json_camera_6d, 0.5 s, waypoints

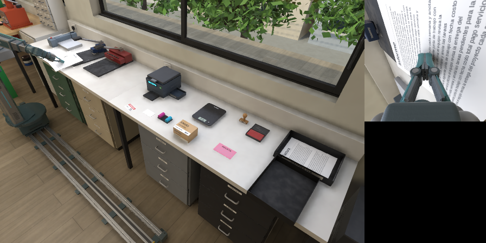R -1194 -598 2328, 58 18 80, -50 85 17, 0. Base. Camera 1101, -1 -75 -66
{"arm": {"position": [-1.194, -0.598, 2.328], "rotation": [0.643, 0.499, -0.581, -0.502, 0.847, 0.172], "gripper": 0.000}, "base": [0.000, 0.000, 0.000]}

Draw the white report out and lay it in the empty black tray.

{"arm": {"position": [-1.227, -0.573, 2.313], "rotation": [0.645, 0.497, -0.581, -0.507, 0.847, 0.161], "gripper": 0.000}, "base": [0.000, 0.000, 0.000]}
